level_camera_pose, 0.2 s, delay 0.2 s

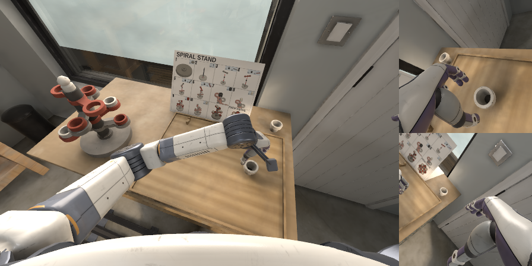R 450 244 179, 0 100 0, 0 0 100, 96, tips 15 -12 123, 21 106 124, 4 106 125, -13 107 122, -28 104 102. L 191 487 273, -1 100 0, -85 -1 -53, 68, tips 15 -5 124, 24 -88 125, 6 -88 125, -10 -40 66, -21 -39 60. Base. Head 0 52. Camera 593, 0 79 62, 100 0 0
R612561295500600500500500600096t500500500i500500500m500500500r500500500l500500500 L548622318499600500415499447068t500500500i500500500m500500500r500500500l500500500 B500500500 E500500

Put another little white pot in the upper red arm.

L550622315499600500415499447068t500500501i500500499
